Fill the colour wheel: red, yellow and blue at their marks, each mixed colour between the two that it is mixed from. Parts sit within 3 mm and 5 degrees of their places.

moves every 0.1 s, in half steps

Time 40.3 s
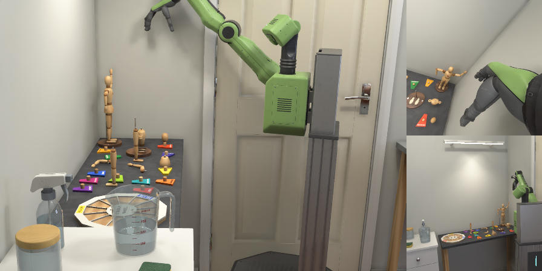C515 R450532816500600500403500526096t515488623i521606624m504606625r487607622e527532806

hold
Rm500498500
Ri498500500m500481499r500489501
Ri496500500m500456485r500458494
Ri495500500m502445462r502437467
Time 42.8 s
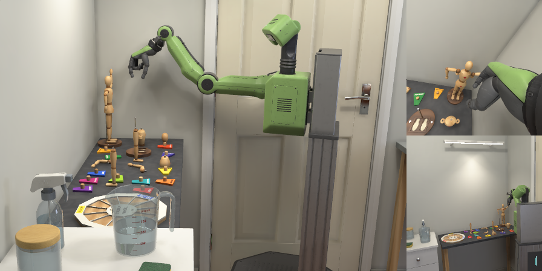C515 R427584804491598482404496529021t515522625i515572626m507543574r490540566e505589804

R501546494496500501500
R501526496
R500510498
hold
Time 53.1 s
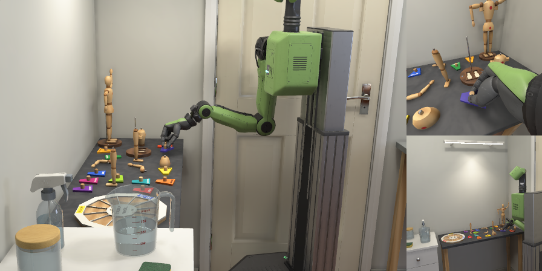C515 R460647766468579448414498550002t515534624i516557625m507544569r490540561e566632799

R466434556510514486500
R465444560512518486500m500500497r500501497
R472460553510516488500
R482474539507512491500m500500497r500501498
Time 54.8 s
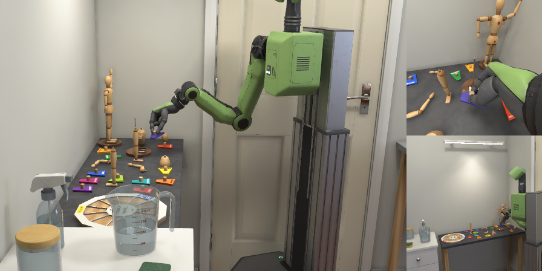C515 R450634761476587456414502551002t515534624i516557625m507545564r490542556e540628800

R500498498 B500500552
B500500556
R500500498 B500500561
B500500565
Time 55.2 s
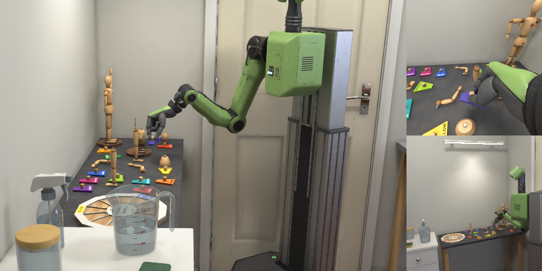C515 R450634735484587453407502536002t515534624i516557625m507545564r490542556e533628790

R500500498500498500500 B500500569
B500500572
R502500500500500500500 B500500575
R502500500 B500500578
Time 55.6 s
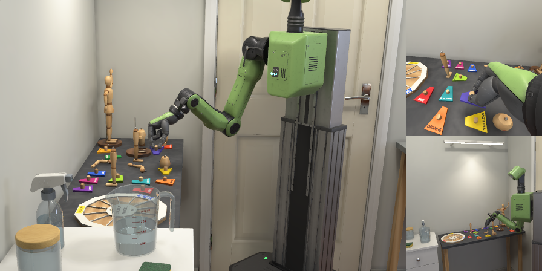C515 R458634704495587451401502514002t515534624i516557625m507545564r490542556e526628775

B500500580
B500500582
B500500584
B500500584
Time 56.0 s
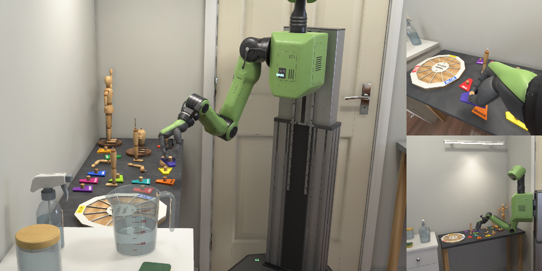C515 R474634671508587451401502489002t515534624i516557625m507545564r490542556e523628757

B500500585
B500500585
B500500585
B500500583
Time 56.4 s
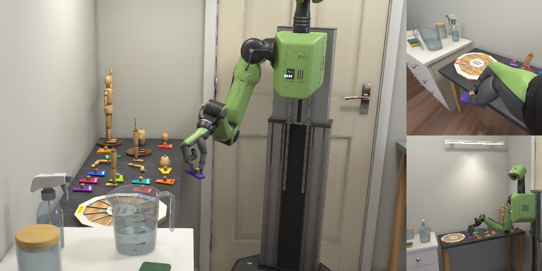C515 R499634643520587455407502464002t515534624i516557625m507545564r490542556e524628738

B500500581
B500500579
B500500578
B500500575
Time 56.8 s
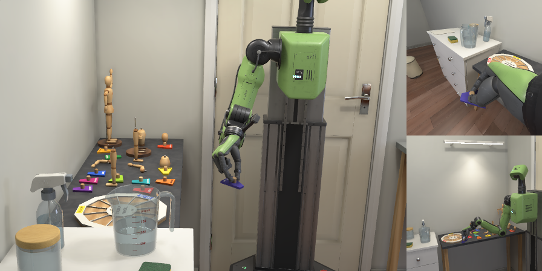C515 R528634623530587461418502442002t515534624i516557625m507545564r490542556e529628721

B500500572
B500500568
B500500564
B500500560
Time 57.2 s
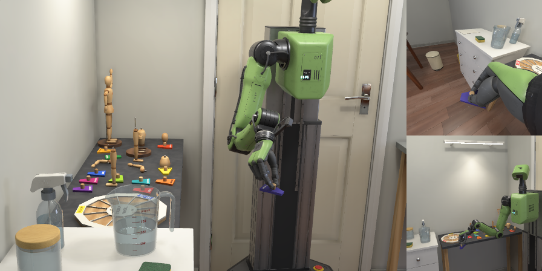C515 R557634611538587468432502426002t515534624i516557625m507545564r490542556e537628708

B500500555
B500500550
B500500545
R498500500 B500500540
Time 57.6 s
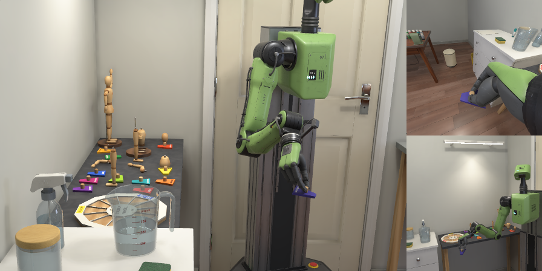C515 R579634607542587474445502417002t515534624i516557625m507545564r490542556e545628699

B500500535
B500500529
B500500522
B500500516
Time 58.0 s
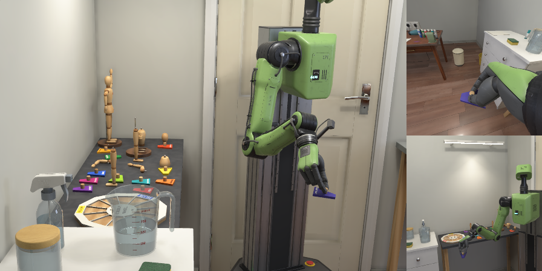C515 R593634606544587478453502412002t515534624i516557625m507545564r490542556e550628695

R498498500 B500500510
B500500505
hold
hold
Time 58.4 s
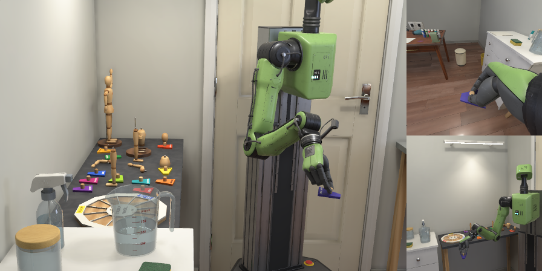C515 R595634606545587479454502411002t515534624i516557625m507545564r490542556e551628694

R477502493504500510500
R448506488507502521500
R421508486513506528500
R403510485517514530500
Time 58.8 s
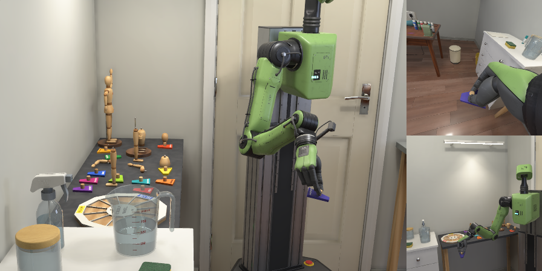C515 R585635604532593483452500412002t515534624i516557625m507545564r490542556e545626690

R394512484520526525500
R393514486521536519500
R391516487518548513500
R391518487513556508500
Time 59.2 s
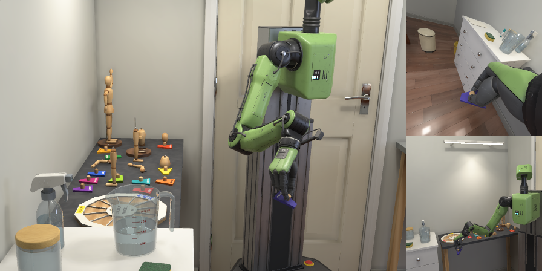C515 R561639601515599492430504428002t515534624i516557625m507545564r490542556e535619682

R395516490509560505500
R399514491505562503500
R402512493501562504500
R404510495497560505500
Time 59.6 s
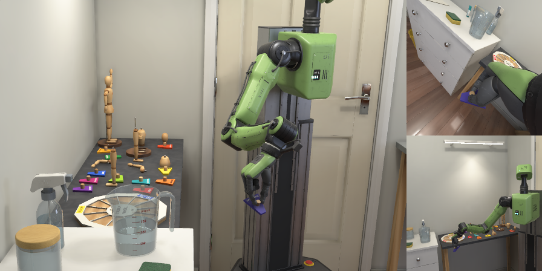C515 R539643599508599491405504468002t515534624i516557625m507545564r490542556e529613677

R405506499493560505500
R405504503489560508500
R408502506487560508500
R408500510485560510500
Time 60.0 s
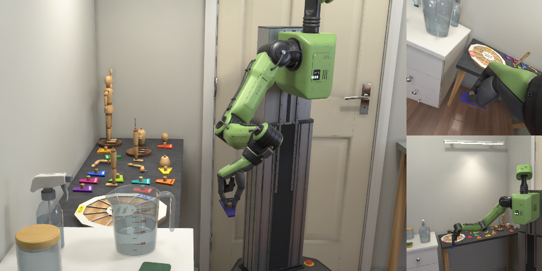C515 R518644598497598482401499513002t515534624i516557625m507545564r490542556e524608674

R407500514484558513500
R407498516482556515500
R408496520480556515500
R409496524480556517500
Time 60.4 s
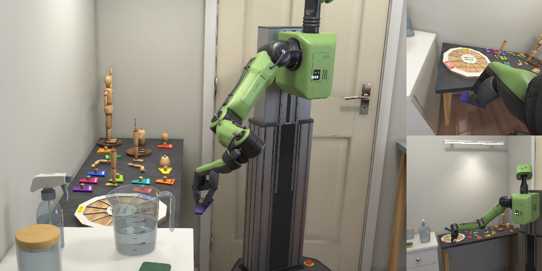C515 R497644601477594475416494554002t515534624i516557625m507545564r490542556e519603672

R408496533481556519500
R407496537479554521500
R406502545481548523500
R407508551486544525500
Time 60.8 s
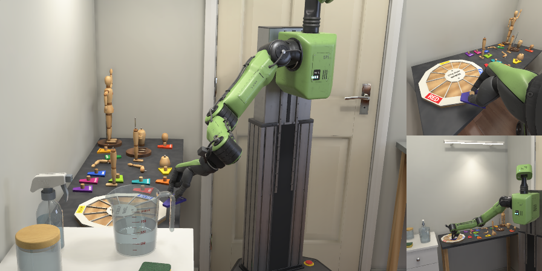C515 R475643609453585475446494584002t515534624i516557625m507545564r490542556e515599672

R418520555491536520500
R430526555495526517500
R449524546498516512500
R465518534501510508500
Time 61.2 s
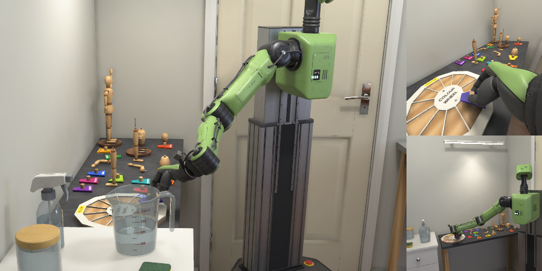C515 R459648620438576483465492593002t515534624i516557625m507545564r490542556e512598674

R483508519501506504500
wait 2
R502500500
hold
R502500500
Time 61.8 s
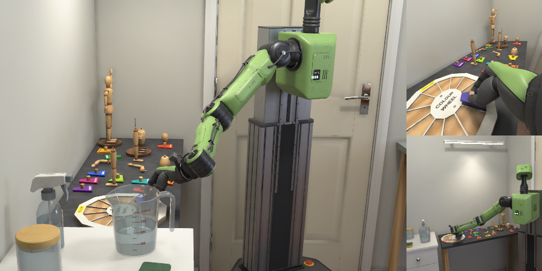C515 R457649623436575485468492594002t515534624i516557625m507545564r490542556e512598674

R504500499t503514495m500500499r500501500
hold
hold
hold
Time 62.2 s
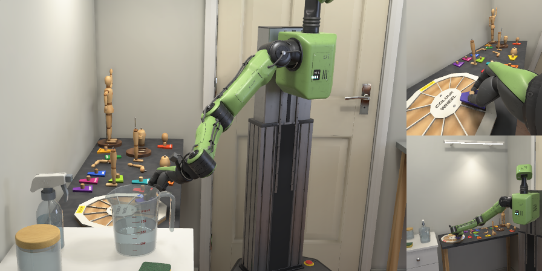C515 R457649623436575485468492594002t516534624i516558625m507545563r490543556e512598674

R498504500502496498500
R498510500504494497500
R498512502
R500512502500498498500
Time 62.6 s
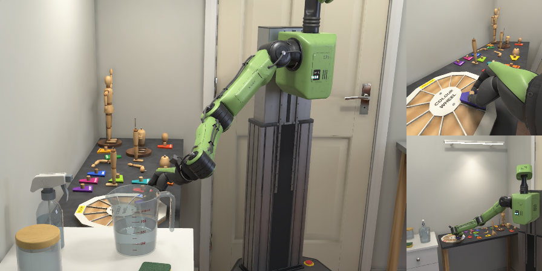C515 R457651623437576484465491593002t516534624i516558625m507545563r490543556e512598674

R500512500
R500510500
R500506500t501513496
hold
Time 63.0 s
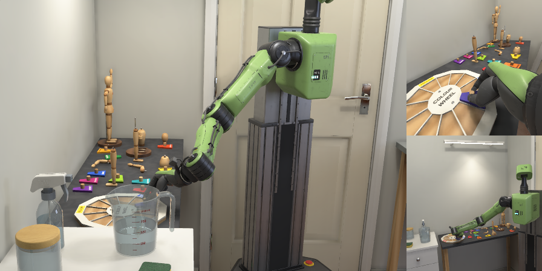C515 R456653623438577484465491593002t517535624i516558626m507545563r490543556e512599674

R502502500500500500500
hold
R500500500
R500494500t499511496
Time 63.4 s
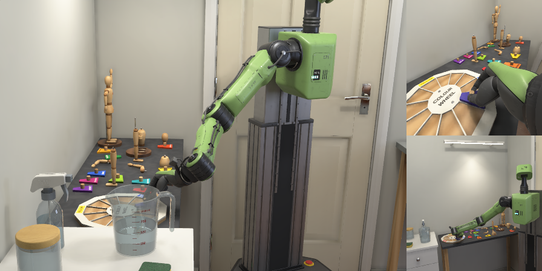C515 R457653623438577483465492593001t517535624i516559626m507545563r490543556e512599674

R500488500502500502500
R500484500
R500486500
hold
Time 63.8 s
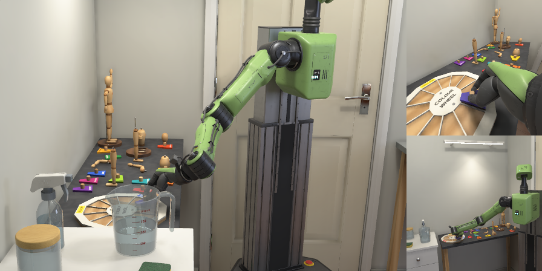C515 R457651623437576484465490593002t516535624i516558626m507545563r490543556e512598674

R500496500
hold
R500498500500500500500
hold
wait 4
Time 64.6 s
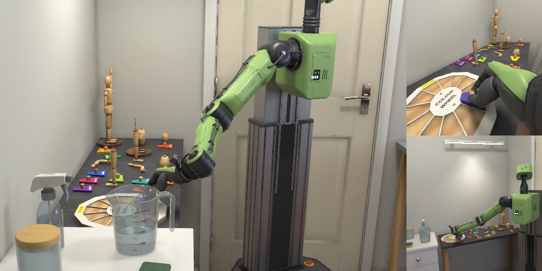C515 R457650623437576484465490593002t516535624i516558626m507545563r490543556e512598674

R498502502500502498500
R498506502501504496500
R500510500t500512497i503486495
R500510500500500498500
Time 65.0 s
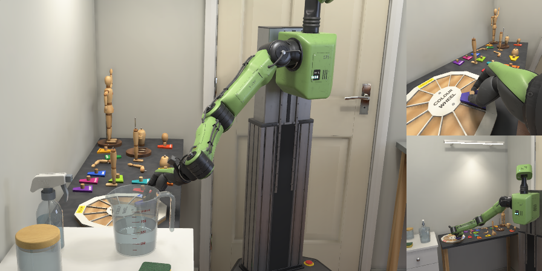C515 R456652623439578486466490594002t515535624i516558626m507545563r490543556e512598673

R500510502
R500510502498500498500
hold
hold
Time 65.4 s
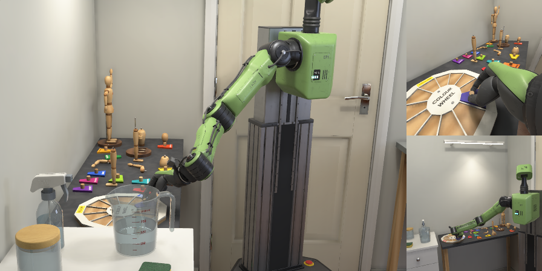C515 R456653623439578485466491594002t515534625i517558626m507545563r490543556e513598673

R500502500500500500500
hold
R500500500
R500492500
R500486500502500502500t502514495
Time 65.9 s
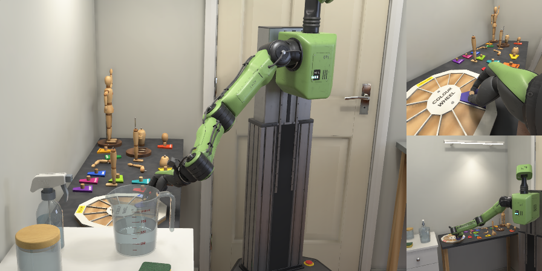C515 R456653623439578486466491594002t515534625i517557626m507545563r490543556e513598673

R500484500
R500486500502500502500
hold
hold
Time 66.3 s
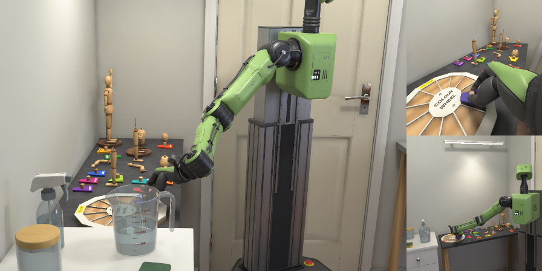C515 R456650623438578486466490594002t515534624i517558626m507545563r490543556e512598673

hold
R502500500494508501500
R504500499490514502500
R504504499492510501500
